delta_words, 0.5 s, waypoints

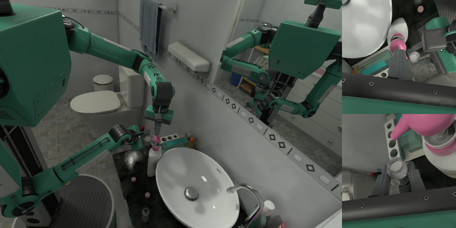R -37 678 669, 51 64 57, 37 44 -82, 30. L 8 564 609, -2 100 -7, -97 0 23, 0. Base. Camera 852, 8 60 80, 99 -13 0

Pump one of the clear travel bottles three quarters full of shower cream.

R left 71 down 56 near 36 tipnear 11 ccw 3 tipright 8 close 6 L up 7 near 1 tipaway 0 B500500500
